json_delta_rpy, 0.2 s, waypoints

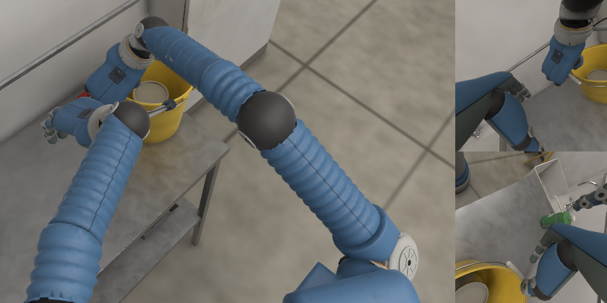R 869 -272 307, 49 -34 -80, 1 92 -39, 31, tips 27 35 198, 27 114 200, 11 70 119, -19 65 107. L 710 -61 409, 0 0 -100, -100 0 0, 154, tips 26 17 196, 37 -167 199, 7 -168 200, -22 -169 194. Camera 161 358 1480, 24 -50 -83, -77 -62 15

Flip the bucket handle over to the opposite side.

{"right": {"position": {"x": 1.4, "y": -9.2, "z": -18.7}, "grip": 0.22, "thumb": {"thumb_x": 0.0, "thumb_y": -2.0, "thumb_z": 0.0}, "index": {"index_x": 0.0, "index_y": 2.0, "index_z": 0.0}, "middle": {"middle_x": -0.1, "middle_y": -0.1, "middle_z": 0.1}, "ring": {"ring_x": 0.0, "ring_y": 0.0, "ring_z": 0.1}}, "left": {"position": {"x": -0.3, "y": 0.5, "z": 0.2}}}
